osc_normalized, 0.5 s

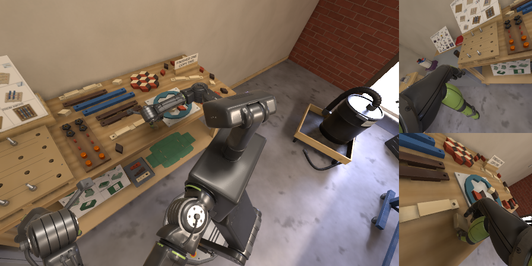R 507 -168 34, 0 -1 -100, 42 -91 1, 24, tips 16 19 124, 15 73 125, 6 43 74, -10 40 66, -21 39 59. L 332 429 283, 1 0 -100, -97 -26 -1, 96, tips 15 12 123, 21 -106 124, 4 -106 125, -13 -107 122, -28 -104 102. Base. Camera 11 356 889, 22 -58 -79, -85 -51 14

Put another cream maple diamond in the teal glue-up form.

[0.004, 0.002, -0.021, 0.000, 0.000, 0.000, 0.71, 0.001, 0.033, -0.005, 0.000, -0.028, -0.002, 0.000, -0.002, 0.009, 0.000, -0.010, 0.000, 0.000, 0.000, 0.000, 0.000, 0.000, 0.000, 0.000, 0.000, 0.000, -1.00, 0.000, 0.000, 0.000, 0.000, 0.000, 0.000, 0.000, 0.000, 0.000, 0.000, 0.000, 0.000, 0.000, 0.000, 0.000, 0.000, 0.000, 0.000]
